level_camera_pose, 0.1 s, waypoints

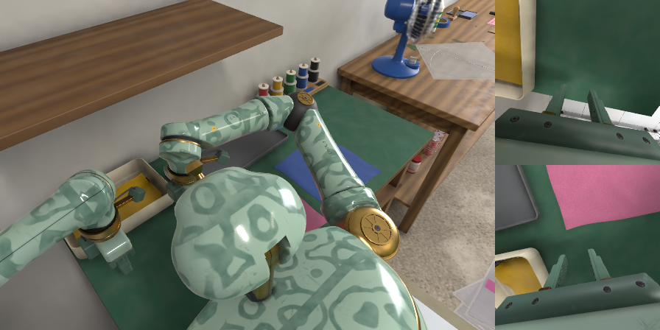R -130 598 473, -1 100 3, 69 3 -72, 40. L -265 600 343, -3 100 3, 68 4 -73, 40. Base. Camera 1480, 0 69 72, 100 0 0
R467650368499600503569503428040 L434650336497600503568504427040 B500500500

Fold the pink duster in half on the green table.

R472651363496600505569507428040 L438651331495600506568508427040
